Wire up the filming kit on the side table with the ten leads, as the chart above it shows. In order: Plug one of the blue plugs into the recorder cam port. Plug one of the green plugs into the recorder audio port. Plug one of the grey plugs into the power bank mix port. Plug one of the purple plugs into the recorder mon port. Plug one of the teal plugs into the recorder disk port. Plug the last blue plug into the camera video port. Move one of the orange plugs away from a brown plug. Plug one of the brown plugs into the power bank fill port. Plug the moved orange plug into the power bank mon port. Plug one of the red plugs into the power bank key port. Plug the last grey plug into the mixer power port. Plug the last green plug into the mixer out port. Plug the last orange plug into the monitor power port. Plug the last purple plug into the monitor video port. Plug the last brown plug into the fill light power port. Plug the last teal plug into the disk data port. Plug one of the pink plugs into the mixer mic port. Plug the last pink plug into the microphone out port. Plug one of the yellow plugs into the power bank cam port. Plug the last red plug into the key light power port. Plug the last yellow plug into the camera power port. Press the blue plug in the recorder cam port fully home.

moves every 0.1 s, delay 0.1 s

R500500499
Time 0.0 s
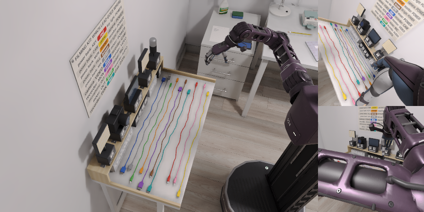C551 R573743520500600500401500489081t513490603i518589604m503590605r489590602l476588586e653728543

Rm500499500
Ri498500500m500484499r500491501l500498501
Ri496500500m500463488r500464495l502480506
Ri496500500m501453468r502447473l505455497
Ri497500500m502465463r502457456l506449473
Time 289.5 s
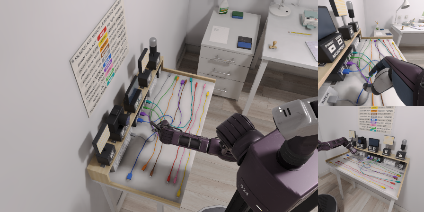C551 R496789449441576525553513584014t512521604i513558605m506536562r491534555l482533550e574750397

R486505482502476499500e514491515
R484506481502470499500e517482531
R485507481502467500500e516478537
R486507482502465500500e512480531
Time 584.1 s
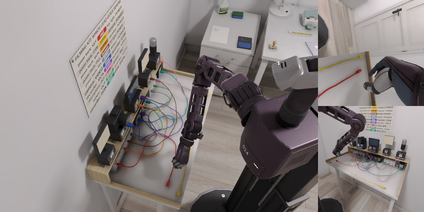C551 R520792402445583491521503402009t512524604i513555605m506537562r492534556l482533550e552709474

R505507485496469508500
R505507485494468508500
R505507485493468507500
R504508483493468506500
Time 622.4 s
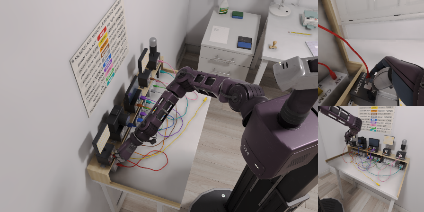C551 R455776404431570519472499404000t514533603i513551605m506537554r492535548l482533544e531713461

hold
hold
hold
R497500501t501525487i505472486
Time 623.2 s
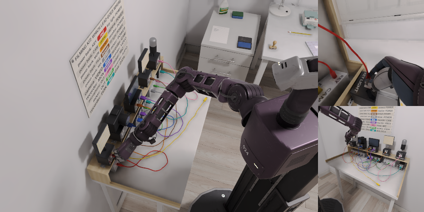C551 R455777405431569519473499404002t513531604i513554606m506538553r491536547l482534544e531713461

R508494497t500496500
R518486493500501500500
R528482494500503500500t500496500i500499499m500500502r500499502l500500501
R539489509500507500500m500500504r500499503l500499503e518486519
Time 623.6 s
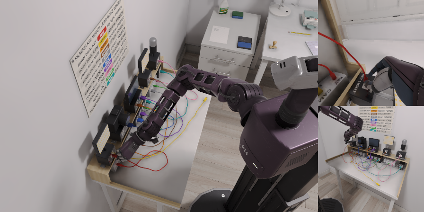C551 R459773403431570520472499404007t513528604i513556606m506538553r491536547l482534544e532712463

R545500529501512501500t500497501i500499500m500498505
R547508541501517501500m500499506r500499505l501499504
R545511544501519501500m499501503
R544513545501522501500m499501503r500499504l500501502
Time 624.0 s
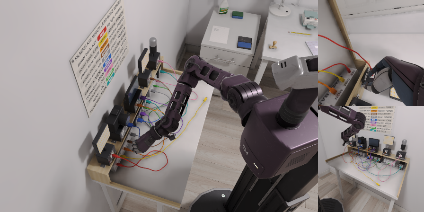C551 R479774418436569535452500413009t513524605i513555606m506536560r491534553l482532548e544705473

R544514546501523501500r500500502l500500501
R544514546501525501500m500499503l500500501
R544514547502527501500m500500501
R543514546502528501500m500500501e510501503
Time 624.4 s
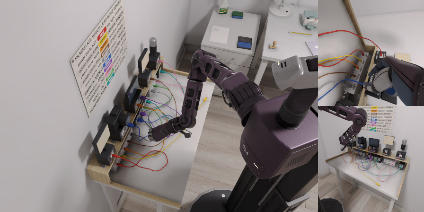C551 R498779438451568555425499434009t513524605i513555606m505536562r491534555l482533550e550701476

R543514546502529501500
R542514546503529500500
R542516546503529499500e533511504
R542516547502529499500e551515504
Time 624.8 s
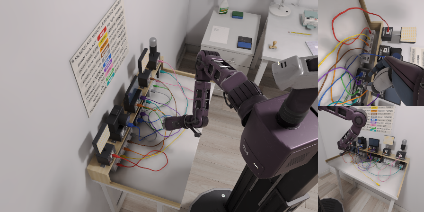C551 R515785457475566571405499468009t513524605i513555606m505536562r491534555l482533550e557704478

R545514550503529500500e558514502
R545513550503528500500e556512498
R543514549503527499500e558513493
R543515548502526499500e560515486
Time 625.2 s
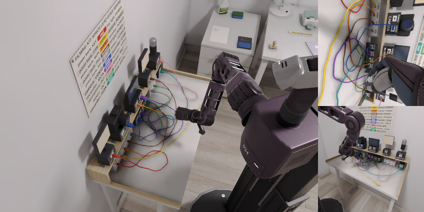C551 R533790478505564577400500506009t513524605i513555606m505536562r491534555l482533550e580708478

R544515548502525499500e559517480
R544514548502523499500e554518475
R544515548501521499500e542516476
R542516545501518499500e524511483
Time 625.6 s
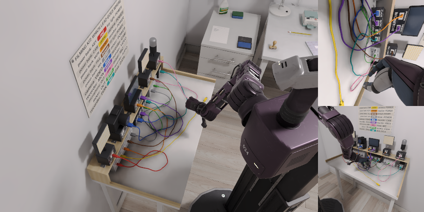C551 R551796499530562572408500538009t513524605i513555606m505536562r491534555l482533550e601714469

R538516540501515499500e509507491
R527516529500510499500
R517514518500505500500
R508510507500502500500
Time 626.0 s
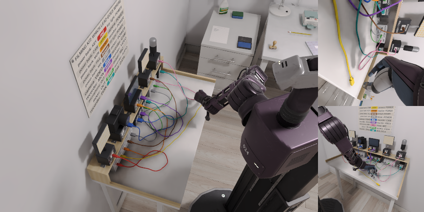C551 R563802512541562567414500552009t513524605i513555606m505536562r491534555l482533550e603717466

R502507501
hold
hold
hold
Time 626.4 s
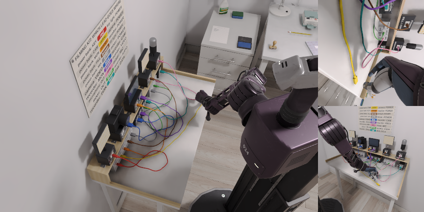C551 R564804513541562567415500552009t513524605i513555606m505536562r491534555l482533550e603719466

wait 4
R499499498
hold
hold
hold
R503504503
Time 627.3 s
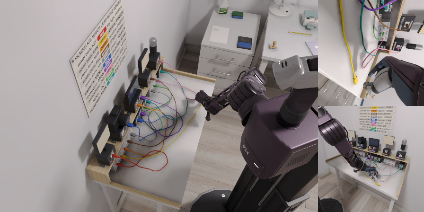C551 R564804512541562567415500552009t513524605i513555606m505536562r491534555l482533550e603719466

R505509508500500499500
R505515508500501499500
R504517506499501498500
R502515503
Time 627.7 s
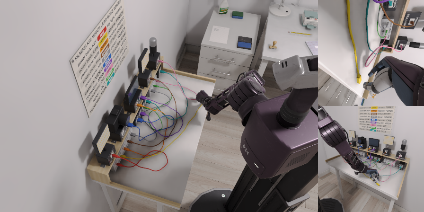C551 R566809516543562566415502553009t513524605i513555606m505536562r491534555l482533550e600722464

R500510501
R499507499
R499506499
R499504499
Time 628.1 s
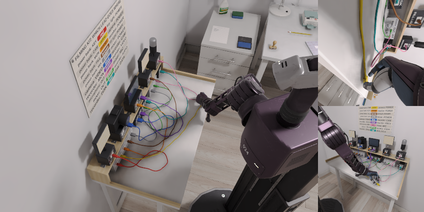C551 R566813516543562566415503553009t513524605i513555606m505536562r491534555l482533550e598726462

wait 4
R500500499
hold
hold
hold
Rt500506500i501494500
R500499499501500501500
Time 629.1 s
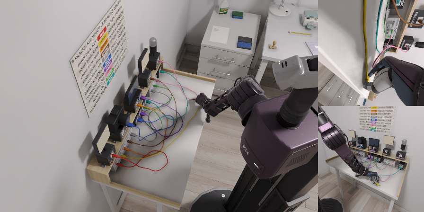C551 R566814516543562566415503553009t513524605i513555606m505536562r491534555l482533550e598726462

Rt500506500i501493500
Rt499502499
Rt500508497i501491497m500500499
Rt501514495i502486494m500500497r500500497l501500498
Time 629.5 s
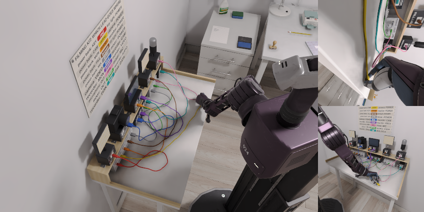C551 R566814516542562566415501553003t513528605i513551607m505537562r491534555l482533550e598726462

Rt501510497i501491496
Rm500500497
Rm500500497r500500498l501500498
Rr500500498
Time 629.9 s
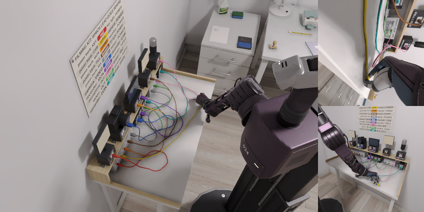C551 R566814516542562566415501553002t512529605i513550605m505537559r491534552l482533548e598726462

hold
Rm500500497r500500498l500500498
hold
hold
Rt502509497m500501498r500501498l500501499
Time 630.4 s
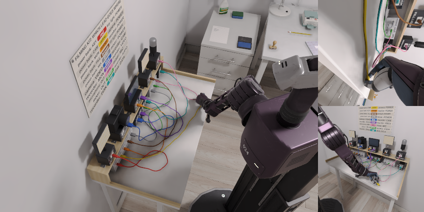C551 R566814516542562566415501553002t512529605i513550605m505537555r492534550l482533545e598726462

hold
hold
Rl501499501
hold
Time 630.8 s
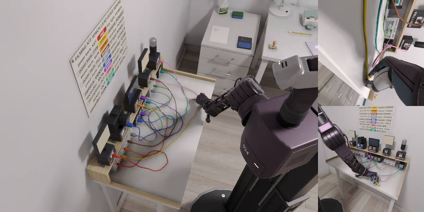C551 R566814516542562566415501553003t513529604i513550605m505538553r492535548l482533544e598726462

hold
Rl501499501
Rt500509497
hold
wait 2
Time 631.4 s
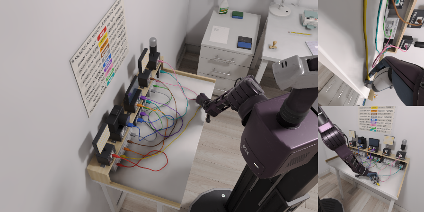C551 R566814516542562566415501553002t513529604i513550605m505538553r492535548l483532545e598726462

hold
Rt501504499i501495499m500499508r500499507l499501504
Rt501510497i502490497m500499506r500500505l499501503
Rt502515495i503485494m500499502r500501501l500501500
Rm500500497r500500498
